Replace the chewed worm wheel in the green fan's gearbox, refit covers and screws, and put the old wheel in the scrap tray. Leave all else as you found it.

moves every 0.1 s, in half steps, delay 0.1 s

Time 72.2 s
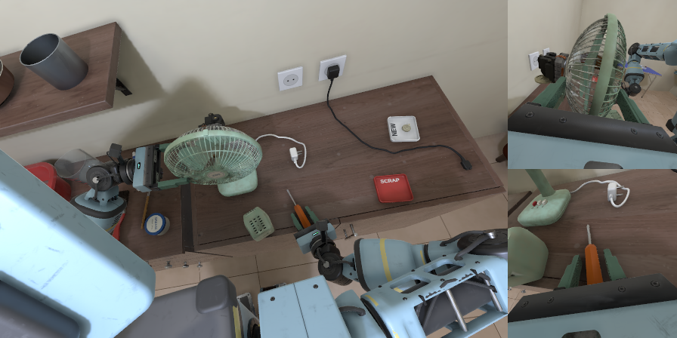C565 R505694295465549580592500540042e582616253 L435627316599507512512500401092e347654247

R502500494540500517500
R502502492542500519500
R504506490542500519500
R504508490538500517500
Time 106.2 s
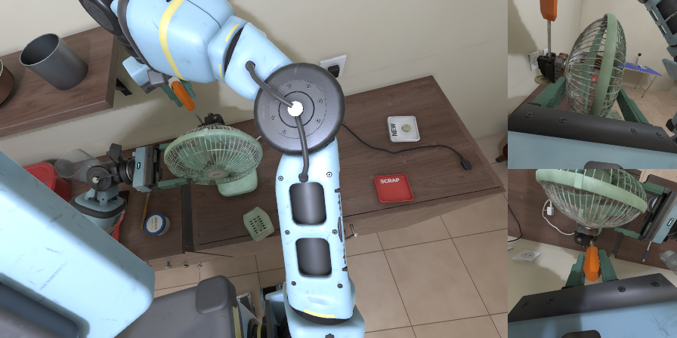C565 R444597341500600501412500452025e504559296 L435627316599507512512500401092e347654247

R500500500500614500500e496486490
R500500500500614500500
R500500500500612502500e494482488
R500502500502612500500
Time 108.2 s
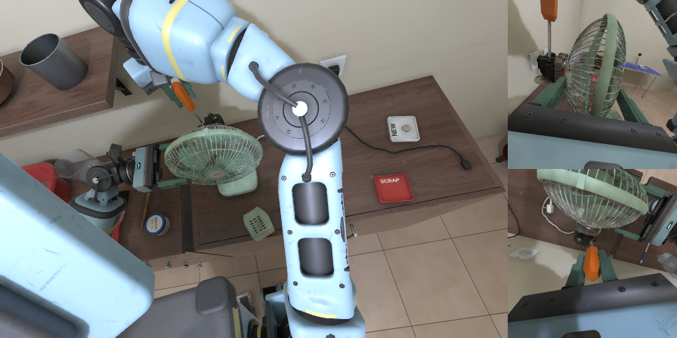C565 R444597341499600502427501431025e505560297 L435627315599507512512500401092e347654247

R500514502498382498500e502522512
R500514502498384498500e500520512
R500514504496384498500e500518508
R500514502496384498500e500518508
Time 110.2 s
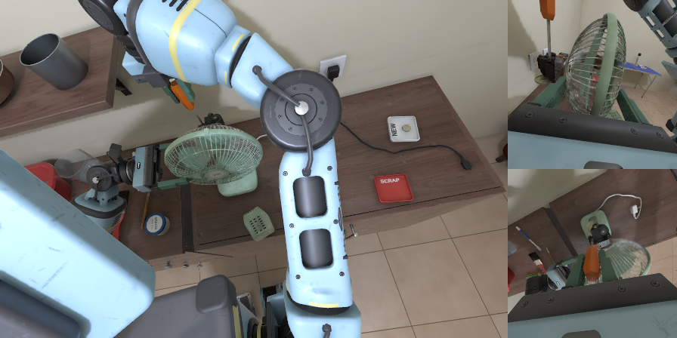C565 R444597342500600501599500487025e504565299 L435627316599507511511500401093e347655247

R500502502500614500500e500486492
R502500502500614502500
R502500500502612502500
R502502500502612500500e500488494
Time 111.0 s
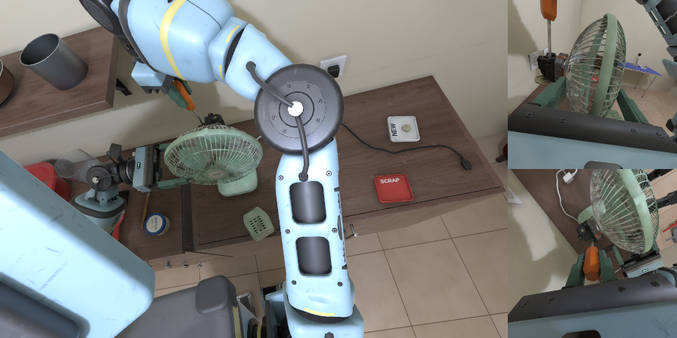C565 R444597342500600501472500404025e504559296 L435627316599507512512500401092e347654247

R502500500502608502500
R502500500500606502500
R500500500500608500500
R500502502500610500500e492484490
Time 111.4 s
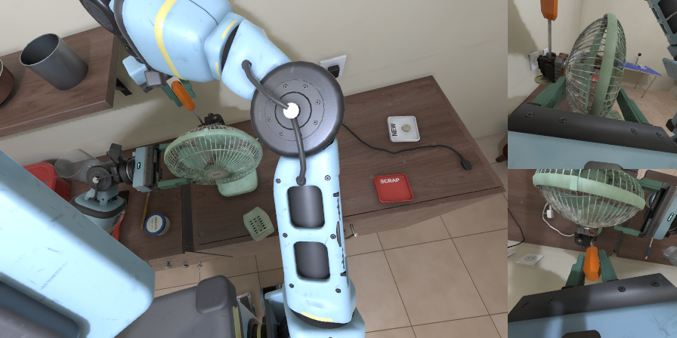C565 R444596341499600501410500456025e504557295 L435627316599507512512500401092e347654247

R500502500500612500500
R500500500502614500500
R500500500502614500500e490482488
R500500500500614500500
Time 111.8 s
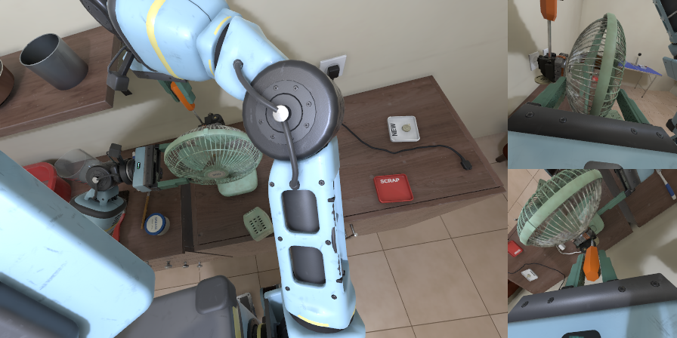C565 R444596341499600501408499539025e503554293 L435627316599507512512500401092e347654247

R500500502500614500500e488482486
R500502502500608500500
R500506500500556500500e494486488
R502512498500486500500
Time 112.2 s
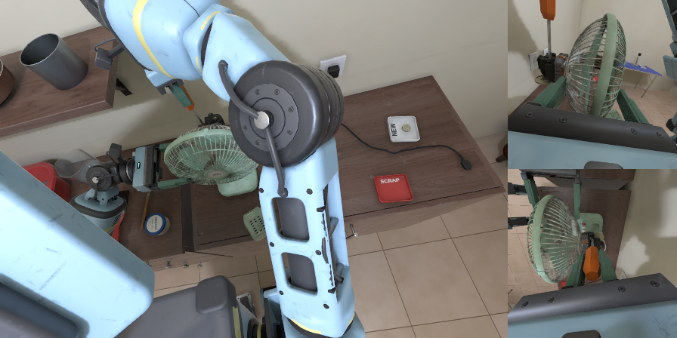C565 R444596341500600500469500595025e500550290 L435627316599507512512500401092e347654247

R502514498500432498500
R502514500498400498500e508518514
R502514502496388498500e508520514
R502514500498384496500e508522516
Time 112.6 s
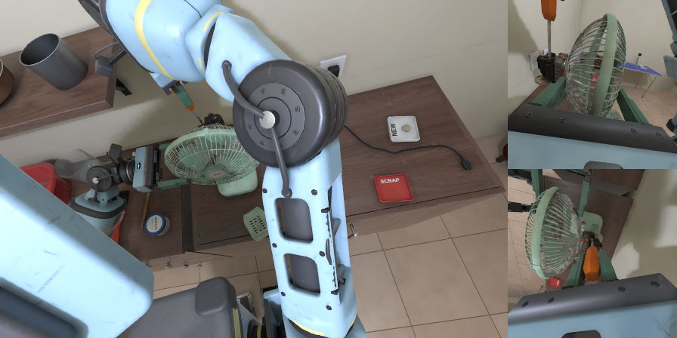C565 R444597341499600502436498577025e502550290 L435627315599507512512500401092e347654247

R502514500498382496500e508522516
R502514502498382498500e510522516
R502514502496384498500e508524516
R502514502496384498500e506524516
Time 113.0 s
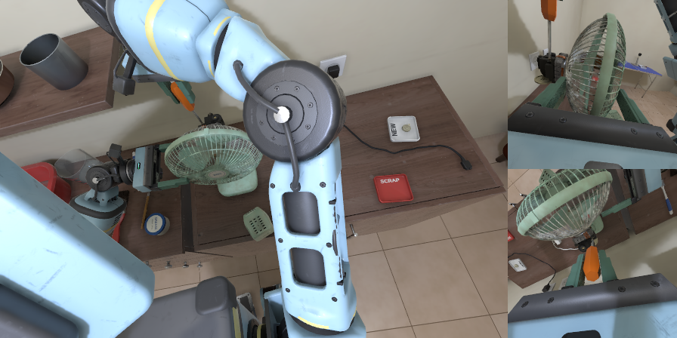C565 R444597341499600502400499501025e504554293 L435627315599507512512500401092e347654247

R502514502498382496500e506522514
R502514502498382498500e506522514
R502514502498384498500e504522514
R500514502498384498500e502522514
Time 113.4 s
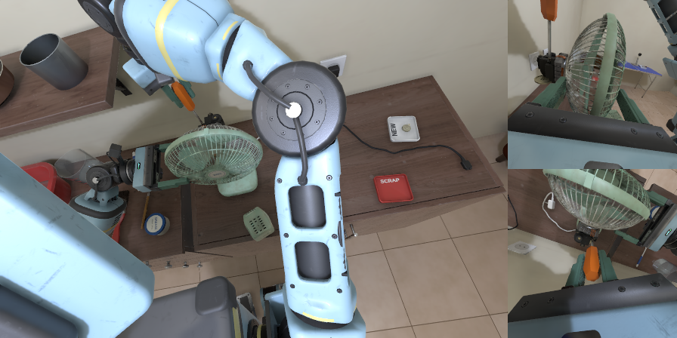C565 R444596341499600502434501425025e505558295 L435627315599507512512500401092e347654247

R500514502498382496500e500520512
R500514502498382498500e502520512
R500514502498384498500e502520512
R500514502496384498500e500520510
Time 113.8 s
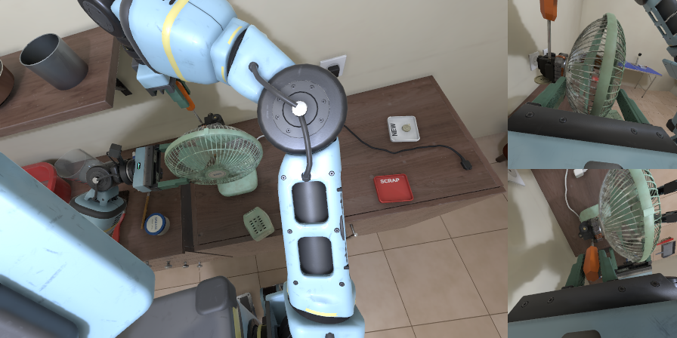C565 R444596341500600502514502401025e505561297 L435627315599507512512500401092e347654247

R500514502496382498500e500520510
R498514502498382498500e500520510
R500514500498384498500e498518512
R500514500498384498500e502520510
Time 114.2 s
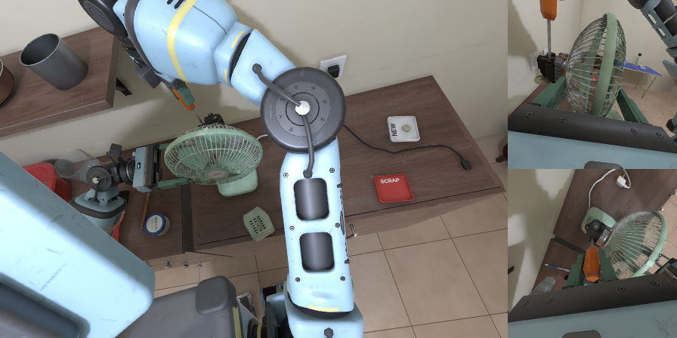C565 R444597341500600502585501447025e505564299 L435627316599507512512500401092e347654247

R500514500496384498500e502520508
R500512502496386498500e500516506
R500512500496422498500
R500512500498468500500
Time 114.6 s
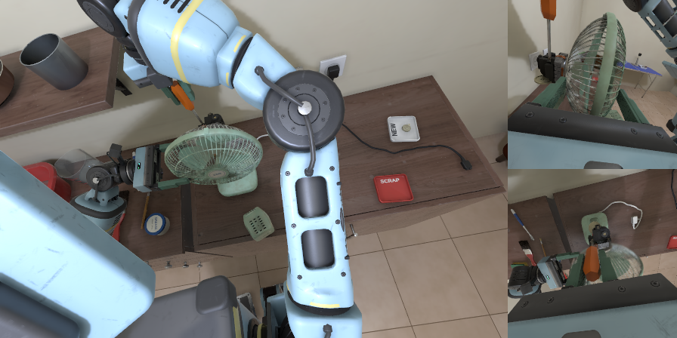C565 R444597341500600502596500528025e504566300 L435627316599507512512500401092e347655247

hold
hold
R500506502
R500500502
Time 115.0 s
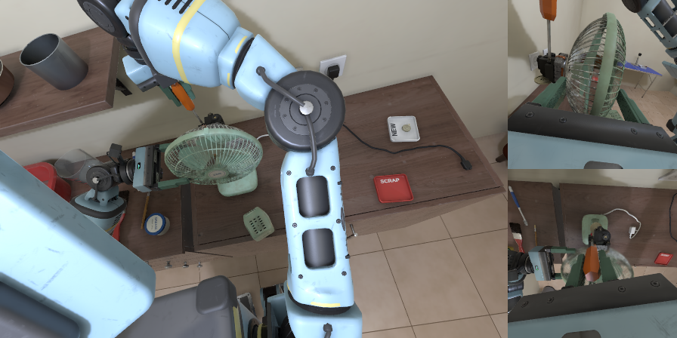C565 R444597341500600502591500541025e505567300 L435627316599507512512500401092e347654247

R500494502
R500488502500506500500
R502490504500546500500
R504498508500588500500e498490494
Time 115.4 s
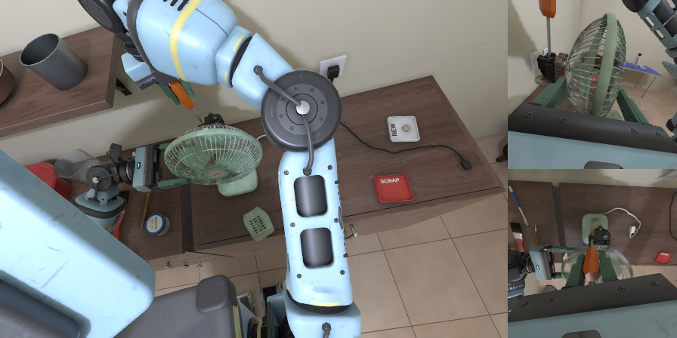C565 R444595342500600501592500539025e503566300 L435627316599507512512500401092e347654247

R508502512500608500500e500488494
R508500512500612502500e500490496
R506500510502612502500e500492498
R506500510500612500500e498494496
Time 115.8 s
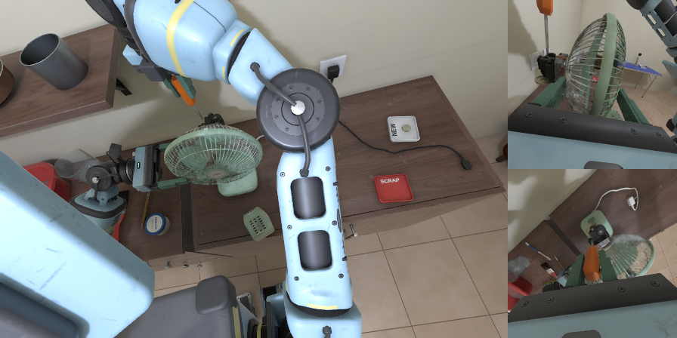C565 R445595344499600501594501466025e503564299 L435627316599507512512500401092e347654247

R506498510500612500500e498492494
R506502510500610500500e498492494
R506500510502610500500e498490494
R506498510502612500500e496492496
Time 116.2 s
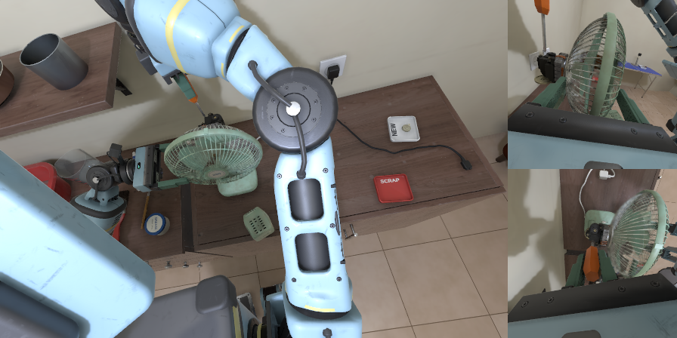C565 R447595346500600500537501407025e503562298 L435627316599507512512500401092e347654247

R506500508500612500500e496494496
R506500508500612502500e498492496
R506500510500612502500e498492494
R506502510500612500500e494492494
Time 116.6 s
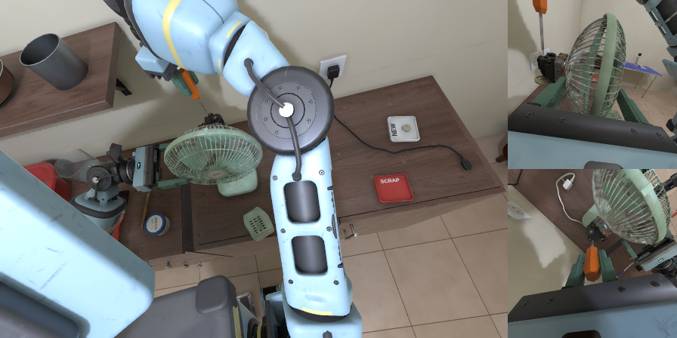C565 R448595348500600501454500411025e502561297 L435627316599507512512500401092e347654247

R502502506500612500500e496490492
R500502502502612500500
R500502502502612500500
R500504500500612502500e498490494
